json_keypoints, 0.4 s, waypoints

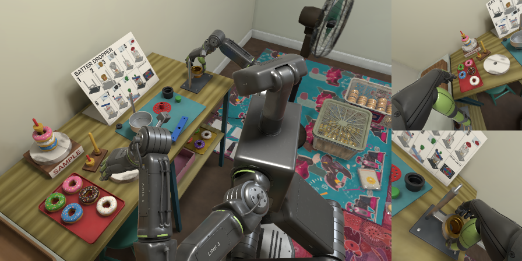R 443 -571 888, -1 -2 -100, 98 -18 -1, 69, tips 15 5 124, 21 88 125, 4 90 125, -12 88 122, -27 90 109. L 373 254 1115, 0 0 -100, -100 0 0, 96, tips 15 12 123, 21 -106 124, 4 -106 125, -13 -107 122, -28 -104 102. Base. Camera 52 626 1791, 22 -64 -74, -95 -30 -1
{"right": {"points": [444.3, -568.6, 1007.6, 399.3, -562.7, 887.9, 487.2, -578.5, 887.4], "thumb": [14.5, 4.6, 124.3], "index": [21.2, 88.2, 125.1], "middle": [4.0, 89.7, 124.9], "ring": [-12.2, 88.2, 121.6], "little": [-27.3, 89.6, 108.9]}, "left": {"points": [373.8, 254.0, 1234.8, 315.5, 254.0, 1115.0, 431.4, 254.2, 1114.6], "thumb": [15.1, 12.0, 123.1], "index": [21.1, -105.7, 124.2], "middle": [4.0, -106.2, 125.3], "ring": [-12.5, -106.9, 121.5], "little": [-28.1, -104.4, 102.2]}, "base": [0.0, 0.0, 0.000]}

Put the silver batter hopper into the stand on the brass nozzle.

{"right": {"points": [471.0, -481.1, 1067.7, 435.8, -478.5, 948.7, 498.8, -486.8, 946.8], "thumb": [15.0, 11.5, 124.5], "index": [21.2, 68.8, 125.2], "middle": [4.0, 69.9, 125.1], "ring": [-12.2, 67.8, 121.8], "little": [-27.2, 70.7, 109.3]}, "left": {"points": [373.7, 254.2, 1234.9, 315.3, 254.1, 1115.1, 431.3, 254.3, 1114.7]}}
